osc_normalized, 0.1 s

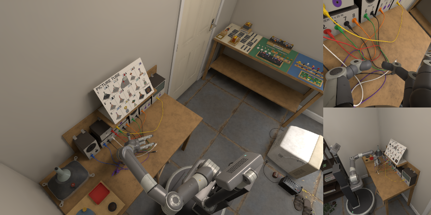R 595 163 133, 27 -62 -74, -70 -65 29, 24, tips 0 -26 158, 30 124 158, 0 21 160, -30 125 157. Camera 117 593 1460, 33 -49 -81, -77 -63 7

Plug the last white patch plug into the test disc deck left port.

[-0.078, -0.066, -0.044, 0.028, -0.033, -0.191, 0.73, 0.000, 0.000, 0.000, 0.000, -0.008, 0.001, 0.000, -0.007, -0.003, 0.000, -0.006, 0.006]
